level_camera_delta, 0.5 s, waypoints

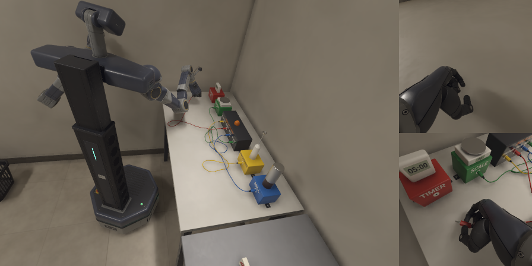R 86 813 1368, 3 85 52, 67 37 -64, 1, tips 18 35 106, 19 57 108, 6 44 64, -10 41 57, -22 41 52. L -579 487 1392, 23 17 96, -4 99 -17, 12, tips 17 -28 107, 17 -67 108, 6 -43 74, -10 -40 66, -22 -39 59. Base. Camera 872, 9 66 74, 99 -14 0

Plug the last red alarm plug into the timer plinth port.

R533502527529551521499t501506497i500494497m500501500r500502498l500500500 L500500500500500500499t499500500i500501499m500500500r500500500l500500500 B500500500
